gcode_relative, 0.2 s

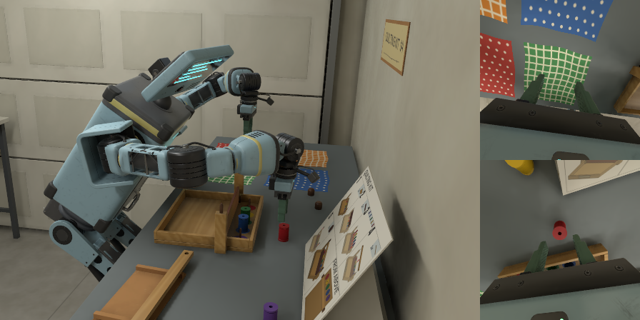R 590 -260 85, -1 0 -100, -9 -100 0, 50. L 423 274 182, -1 0 -100, -9 -100 0, 59. Base. Camera 601 -1490 662, -11 94 -32, 99 13 3

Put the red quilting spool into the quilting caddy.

T1 G91 G1 X4.4 Y0.3 Z-2.7 A-0.1 B-0.1 C-0.1 S49.6
